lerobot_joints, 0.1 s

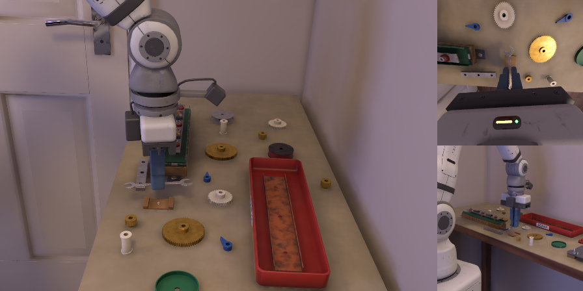R joints 9 15 125 0 40 -4, 461 -60 49, 0 0 -100, -8 -100 0, 6. Torso joints 435. Base. Camera 367 -687 444, 26 85 -47, 96 -27 5
{"j1.pos": 8.6, "j2.pos": 14.7, "j3.pos": 125.5, "j4.pos": 0.3, "j5.pos": 39.5, "j6.pos": -4.1, "grip.pos": 5, "t1.pos": 434.7, "forward.pos": 0.0, "left.pos": 0.0, "turn_left.pos": 0.0}

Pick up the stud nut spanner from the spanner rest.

{"j1.pos": 6.1, "j2.pos": 11.8, "j3.pos": 124.0, "j4.pos": 1.2, "j5.pos": 43.2, "j6.pos": -25.7, "grip.pos": 0, "t1.pos": 434.6, "forward.pos": 0.1, "left.pos": 0.0, "turn_left.pos": 0.0}
